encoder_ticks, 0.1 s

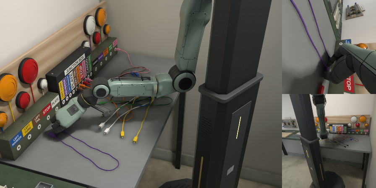R joints -59 -1 96 1 -43 -55, 379 470 18, 63 12 -77, -18 98 0, 10, tips 20 36 148, 21 77 150, 8 52 89, -13 49 80. Torso joints 761. Base. Camera -670 940 880, 63 -56 -54, -67 -74 -1
1372,2042,3144,2059,1555,1418,10,20,36,148,21,77,150,8,52,89,-13,49,80,761,0,0,2048

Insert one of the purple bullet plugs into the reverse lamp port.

1372,2042,3143,2059,1554,1418,0,21,48,145,23,65,147,8,52,85,-13,49,76,761,0,0,2048
